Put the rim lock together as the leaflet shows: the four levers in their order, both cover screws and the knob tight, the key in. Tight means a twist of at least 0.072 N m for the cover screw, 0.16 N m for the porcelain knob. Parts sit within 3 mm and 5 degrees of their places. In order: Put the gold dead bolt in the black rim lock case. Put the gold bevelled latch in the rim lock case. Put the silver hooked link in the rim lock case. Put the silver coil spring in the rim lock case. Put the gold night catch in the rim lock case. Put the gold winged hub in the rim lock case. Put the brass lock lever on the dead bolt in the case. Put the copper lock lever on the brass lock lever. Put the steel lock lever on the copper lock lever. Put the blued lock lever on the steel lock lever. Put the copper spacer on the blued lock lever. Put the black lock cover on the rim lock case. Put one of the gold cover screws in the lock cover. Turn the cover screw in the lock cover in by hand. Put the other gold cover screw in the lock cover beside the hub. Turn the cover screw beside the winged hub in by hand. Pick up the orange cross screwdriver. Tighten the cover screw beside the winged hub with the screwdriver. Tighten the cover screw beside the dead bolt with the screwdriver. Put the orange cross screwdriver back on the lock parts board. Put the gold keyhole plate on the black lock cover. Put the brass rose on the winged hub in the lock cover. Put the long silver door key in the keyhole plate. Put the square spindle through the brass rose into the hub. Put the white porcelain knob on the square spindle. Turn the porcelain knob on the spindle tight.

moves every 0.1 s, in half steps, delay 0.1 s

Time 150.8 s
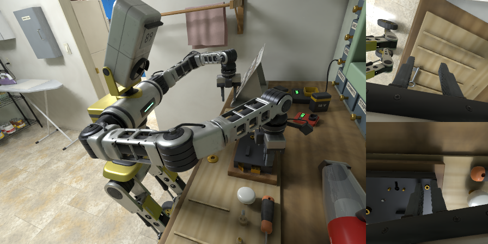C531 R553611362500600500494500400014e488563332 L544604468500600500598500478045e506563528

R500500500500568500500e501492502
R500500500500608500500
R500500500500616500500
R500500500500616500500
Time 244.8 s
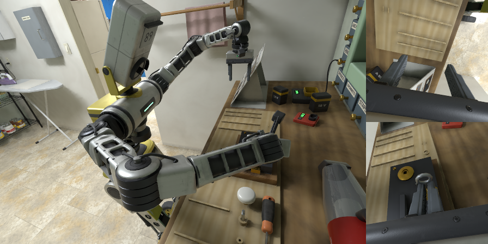C531 R557602375535557574591500458005e470562310 L555577463500600500408500540070e510542515

hold
hold
R500500500
R500502500
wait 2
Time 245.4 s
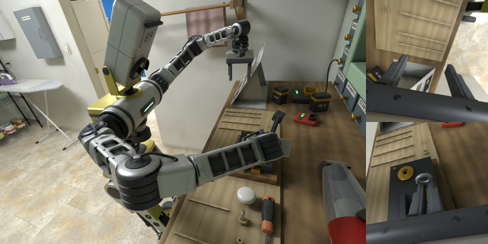C531 R557602375535558574591500457005e470562311 L555577463500600500408500540070e510542515

hold
R500502500
hold
R498500501
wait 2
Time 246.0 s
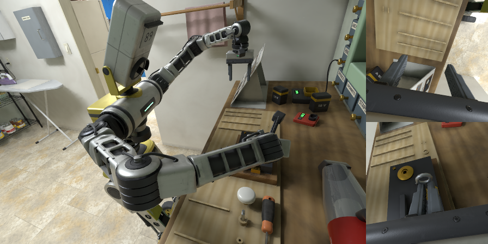C531 R557602375535557574591500457005e470562311 L555577463500600500408500540070e510542515

hold
R501502497
hold
R500500500
R501502502
R501506502
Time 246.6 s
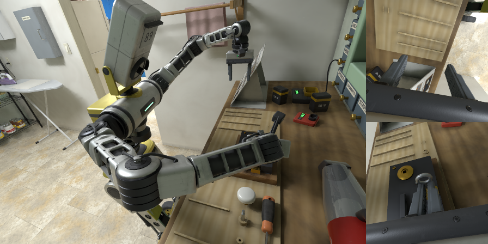C531 R557602374535557574590500457005e470562310 L555577463500600500408500540070e510542515

R500510500
R500512500
R500512500
R500510500
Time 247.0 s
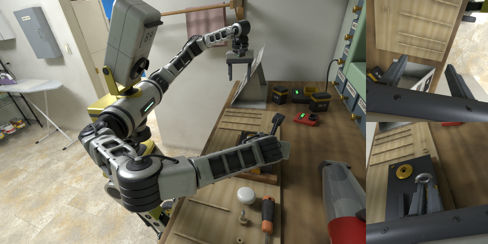C531 R557604375535557574590500457005e470563310 L555577463500600500408500540070e510542515

R500510500
R500510500
R500510500
R498512501
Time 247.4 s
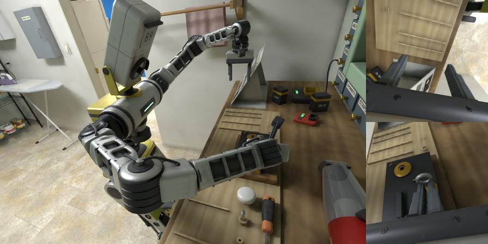C531 R557606375535557574591500457005e471564310 L555577463500600500408500540070e510542515

hold
R500504500
R500504500500500500500
hold
hold
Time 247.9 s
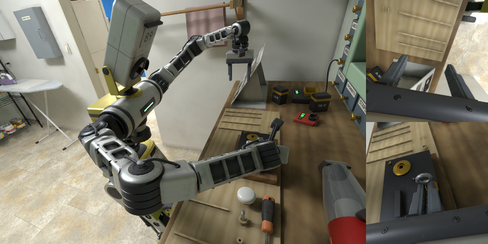C531 R557608375535557574590500457005e471565310 L555577463500600500408500540070e510542515

R500500500
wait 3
R500500500500500500531
hold
hold
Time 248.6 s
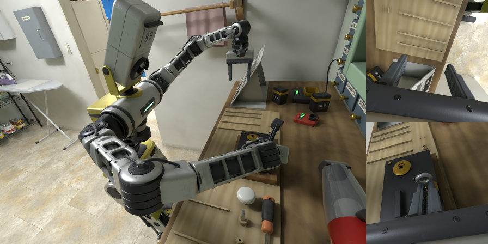C531 R557608375535557574590500457020e471565310 L555577463500600500408500540070e510542515

hold
R500494500
R500478500
R499458498
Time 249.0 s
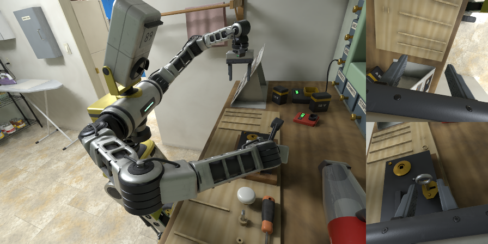C531 R557607375535557574590500457036e471565310 L555577463500600500408500540070e510542515

R498444494498500501500
R488448479490498506500
R468476450475494512500
R449500423462490517486
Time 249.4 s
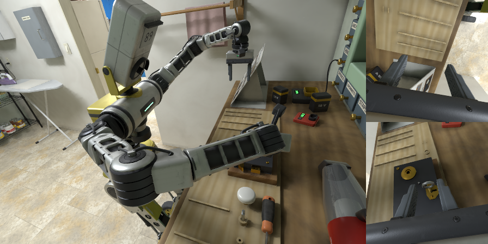C531 R555596371533563571591500458036e469558310 L555577463500600500408500540070e510542515

R434508403452486519500
R428510393444486522500
R425512385442486521500
R425518385441484519500
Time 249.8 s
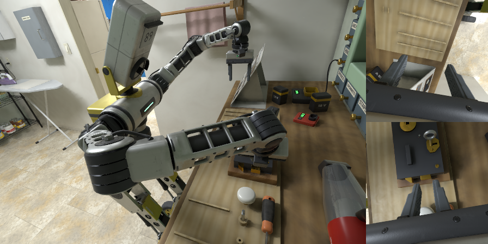C531 R541598350516588545594500467022e462548309 L555577463500600500408500540070e510542515

R426536387441486519500
R437546398446488517500
R453544424461490511500e482504488
R472532455475492508500
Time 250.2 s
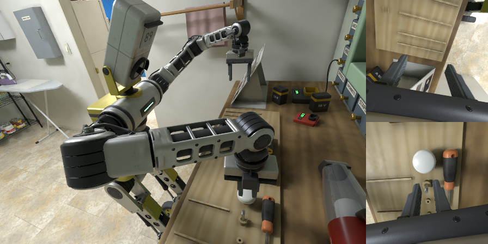C531 R526605327502600508597500476022e456542307 L555577463500600500408500540070e510542515

R488516481
hold
hold
hold
R498508501500496500500
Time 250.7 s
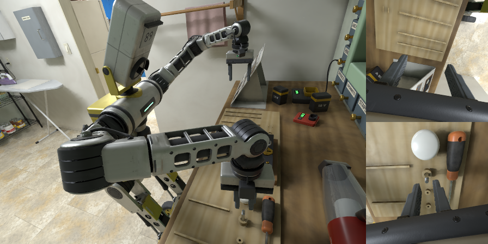C531 R523608323500600500598500479022e454543306 L555577463500600500408500540070e510542515

R498516501500492500500
R500528500500490500500
R500534500499492498500
R500530500
